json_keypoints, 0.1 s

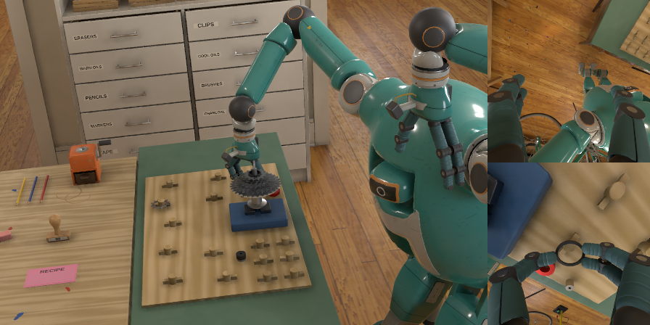R 306 -455 46, 0 1 -100, 36 -93 -1, 33, tips 0 -25 129, 12 25 130, -12 25 131. L 302 319 470, 0 0 -100, 0 -100 0, 126, tips 0 75 145, 12 -74 147, -12 -74 147. Base. Camera 1024 1226 1092, -34 -81 -47, -90 42 -7
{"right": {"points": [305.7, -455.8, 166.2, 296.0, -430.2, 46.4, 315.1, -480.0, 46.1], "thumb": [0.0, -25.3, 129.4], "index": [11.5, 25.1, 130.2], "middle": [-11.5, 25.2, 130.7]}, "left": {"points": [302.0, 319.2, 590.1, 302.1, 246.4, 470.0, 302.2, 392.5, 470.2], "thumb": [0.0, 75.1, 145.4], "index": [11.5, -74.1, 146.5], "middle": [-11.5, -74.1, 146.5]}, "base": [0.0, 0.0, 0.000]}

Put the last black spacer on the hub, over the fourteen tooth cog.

{"right": {"points": [306.8, -454.8, 220.4, 299.7, -436.0, 100.5, 313.5, -472.0, 100.3], "thumb": [0.0, -20.8, 127.5], "index": [11.5, 20.8, 128.7], "middle": [-11.5, 20.5, 129.2]}, "left": {"points": [302.0, 319.7, 590.0, 302.1, 246.8, 469.9, 302.2, 392.9, 470.1]}, "base": [-0.1, -0.2, 0.000]}
